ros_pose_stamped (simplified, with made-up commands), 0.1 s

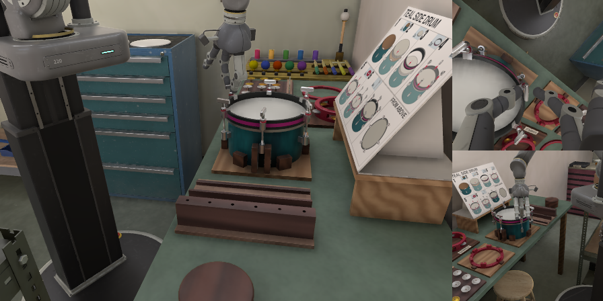R 321 383 183, -14 6 -99, -91 39 16, 20, tips 0 -22 176, 30 122 159, 0 21 178, -30 124 157. Base. Camera 954 -342 468, -59 65 -47, 75 66 -2
pose: {position: {x: 0.3211, y: 0.3833, z: 0.1827}, orientation: {x: 0.547, y: -0.834, z: -0.066, w: 0.042}}
gripper: {position: 0.0197}
thumb: {thumb_x: 0.0000, thumb_y: -0.0224, thumb_z: 0.1759}
index: {index_x: 0.0303, index_y: 0.1225, index_z: 0.1590}
middle: {middle_x: 0.0000, middle_y: 0.0206, middle_z: 0.1784}
ring: {ring_x: -0.0303, ring_y: 0.1243, ring_z: 0.1570}
base: {forward: 0.0000, left: 0.0000, turn_left: 0.000}

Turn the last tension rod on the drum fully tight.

pose: {position: {x: 0.3224, y: 0.3841, z: 0.1825}, orientation: {x: 0.546, y: -0.834, z: -0.066, w: 0.043}}
gripper: {position: 0.0126}
thumb: {thumb_x: 0.0000, thumb_y: -0.0174, thumb_z: 0.1759}
index: {index_x: 0.0303, index_y: 0.1248, index_z: 0.1568}
middle: {middle_x: 0.0000, middle_y: 0.0146, middle_z: 0.1785}
ring: {ring_x: -0.0303, ring_y: 0.1241, ring_z: 0.1569}
